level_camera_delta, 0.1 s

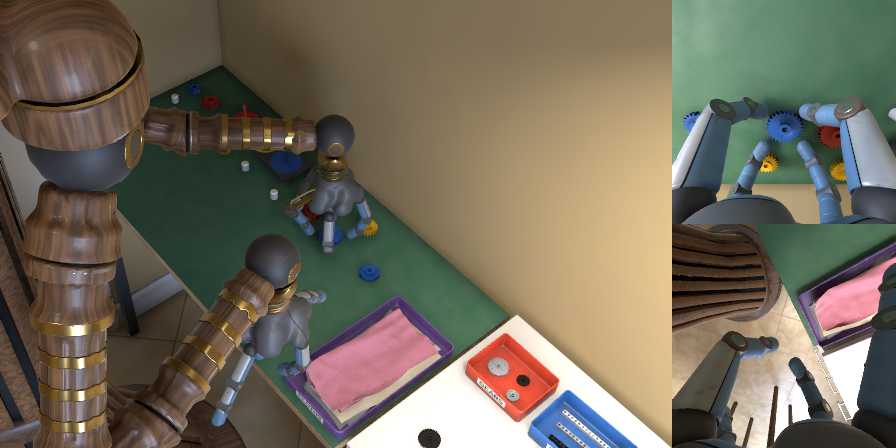R -73 1323 847, -3 100 4, 83 5 -55, 28, tips 0 -24 179, 146 0 157, 0 24 179, -146 0 158. L 29 1493 1288, 0 100 1, -100 0 8, 68, tips 0 44 179, 44 0 179, 0 -44 179, -44 0 179. Base. Camera 2297, 2 75 66, 100 -3 0

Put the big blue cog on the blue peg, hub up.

R500500500t500500500i500500500m500500500r500500500 L500505500500500500501t500499499i500500500m500500500r500500500 B500500500
